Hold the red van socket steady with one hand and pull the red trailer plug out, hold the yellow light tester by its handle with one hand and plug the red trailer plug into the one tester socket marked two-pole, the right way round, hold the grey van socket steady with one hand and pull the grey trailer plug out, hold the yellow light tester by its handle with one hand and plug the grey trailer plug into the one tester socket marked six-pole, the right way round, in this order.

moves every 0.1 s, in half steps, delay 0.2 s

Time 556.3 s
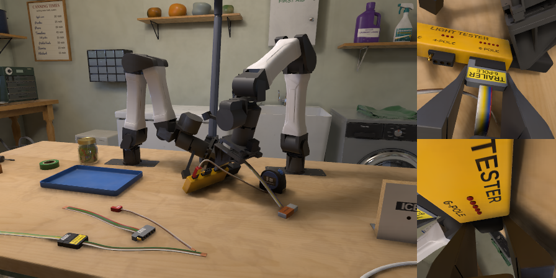C514 R518580456591539488469586541036 L505568447473595518576510564048

hold
hold
R453576485519522530500 L536582597538508467500
R456568479524528524500 L519580583529506476500
R456568479526528522500 L516578583531506477500
L518578588534506477500
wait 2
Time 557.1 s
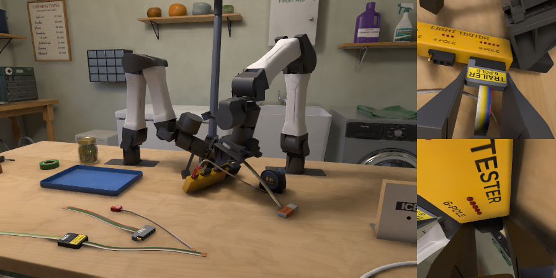C514 R518579456591539488469585542036 L505569446473595514576511564048

R452578486520520531500 L542580608545510468500
R448588493513512538500 L568582631555514456500
R442598499507504544500 L603576660569518441500
R441604503500498548500 L635568685580522427500
R439604505500498548500 L642568687583522424500
R439604502503502548500 L639570675578520426500
R443598498509508542500 L613580647563516439500
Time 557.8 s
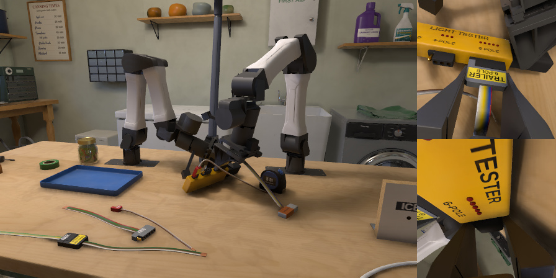C514 R518580456591539489468586541036 L505568448474595517577510563048

R448590491516516538500 L579586614548510454500
R450584488523522531500 L540584579532506470500
R453578485527526527500 L508576552521502484500
R455576483529528525500 L498574551520502488500
R453578485527526527500 L503574559525504486500
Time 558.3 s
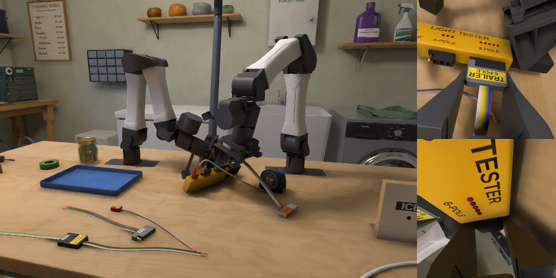C514 R518580456591539488469585542036 L505569447473595515576511564048

R450584488520520531500 L535578587538508473500
R446592495515514539500 L560578607551512460500
R438606503517512545500 L552564584541510467500
R431614511520510548500 L533544549524506479500
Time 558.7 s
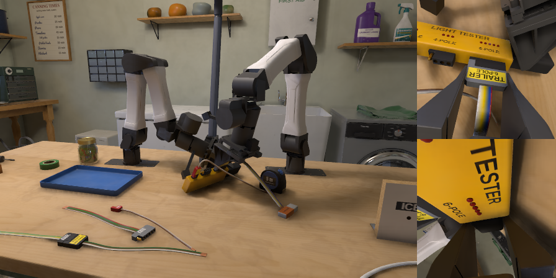C514 R518580456591539488469585542036 L505569447473595514576512564048

R436606511519510544500 L516524521510502487500
R441602509517508542500 L503512503503498494500
R418634523527510555500 L494502492497496500500
R393670541537510570500 L490490485493496504500
R387676544540510573500 L487490485493496504500
R393668538536510569500 L489492489
R420632522526510553500 L493502499500498500500
R446594506516508541500 L496512510506498497500
R452590503514508537500 L497514511
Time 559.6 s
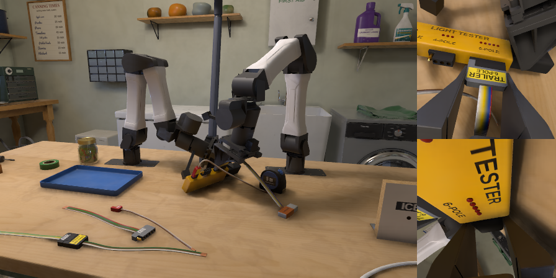C514 R518580457591540489468585542036 L506567444473596512575514564048

R451592505
hold
hold
L499514510507500496521
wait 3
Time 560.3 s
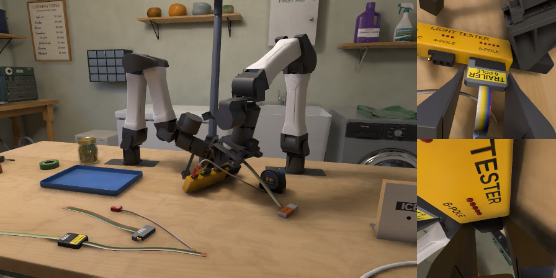C514 R518579456592538488470586542036 L506568445473595513576513564065

L499504507503498500500
hold
hold
hold
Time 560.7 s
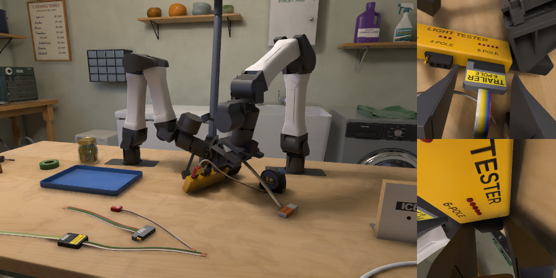C514 R518579456592538488470586542036 L506568445474596514576511565069

L503480500
L510452493501500501500
L522416480497500506500
R453582505514508537500 L536386471493500513500
R476536496510506521500 L559374471487500519500
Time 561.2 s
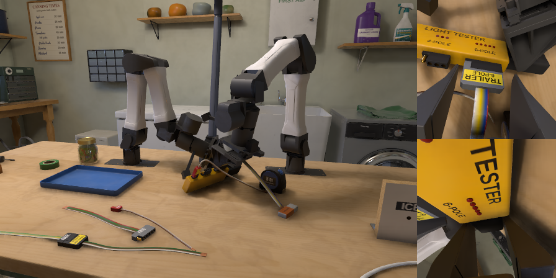C514 R518579456592538488470586542036 L507567445476596515576509565069

R496488487507506507500 L582376479483500523500
R501480484517512511500 L596388493478500526500
R505482483530518518500 L600404506476498527500
R505484483540526525500 L581426515478500523500
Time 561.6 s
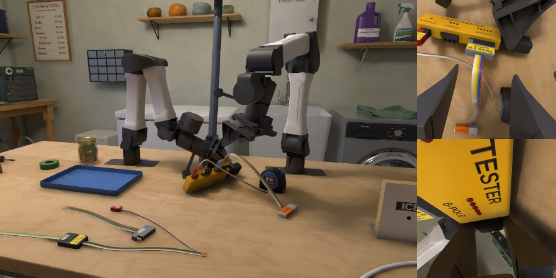C514 R519579456591539488469585542036 L514551441470595511575516564069

R503486486543532528500 L557450519480500517500
R494482492546536528500 L531472517
R490478496544540526500
R489474500543544522500
